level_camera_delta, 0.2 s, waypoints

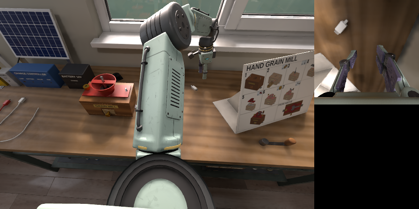R 269 476 599, 21 98 -2, 6 0 100, 48. Base. Camera 1341, 0 79 61, 100 0 0

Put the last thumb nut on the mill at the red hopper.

R500500500500501500500 B503443499
